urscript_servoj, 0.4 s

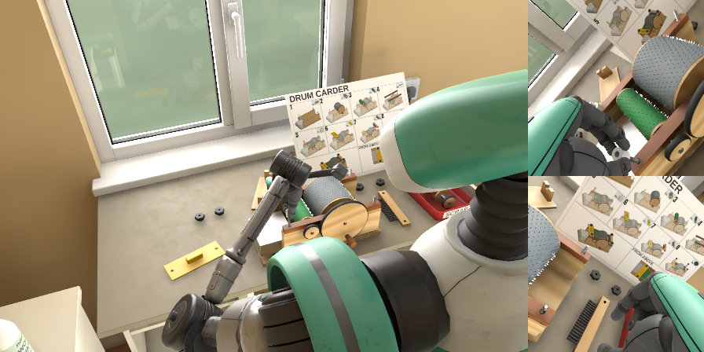R joints 67 70 -67 124 51 -73 58, 474 -239 1019, -1 -1 -100, 100 -5 -1, 17, tips 15 25 124, 15 69 125, 6 43 74, -10 40 66, -22 39 60. L joints 41 28 -41 118 27 -95 36, 473 73 1007, 0 4 -100, -97 25 1, 7, tips 16 -36 124, 24 -56 125, 6 -59 126, -10 -43 56, -22 -42 51. Torso joints 319. Base. Camera -215 331 1655, 77 -22 -59, -31 -95 -5
servoj([1.1722, 1.2208, -1.1620, 2.1596, 0.8957, -1.2794, 1.0087]) # right
rq_move(211) # right
set_thumb([0.015, 0.025, 0.124]) # right
set_index([0.015, 0.069, 0.125]) # right
set_middle([0.006, 0.043, 0.074]) # right
set_ring([-0.010, 0.040, 0.066]) # right
set_little([-0.022, 0.039, 0.060]) # right
servoj([0.7199, 0.4917, -0.7114, 2.0641, 0.4789, -1.6521, 0.6210]) # left
rq_move(238) # left
set_thumb([0.016, -0.036, 0.124]) # left
set_index([0.024, -0.056, 0.125]) # left
set_middle([0.006, -0.059, 0.126]) # left
set_ring([-0.010, -0.043, 0.056]) # left
set_little([-0.022, -0.042, 0.051]) # left
set_torso([0.319])
set_base([0.000, 0.000, 0.0000])

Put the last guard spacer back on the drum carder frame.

set_thumb([0.016, 0.025, 0.124]) # right
set_middle([0.006, 0.043, 0.075]) # right
set_little([-0.021, 0.039, 0.060]) # right
servoj([0.7148, 0.4932, -0.7139, 2.0596, 0.4749, -1.6432, 0.6203]) # left
rq_move(255) # left
set_thumb([0.016, -0.048, 0.121]) # left
set_index([0.023, -0.051, 0.123]) # left
set_middle([0.006, -0.052, 0.123]) # left
set_ring([-0.011, -0.043, 0.056]) # left
set_base([0.000, 0.000, 0.0001])
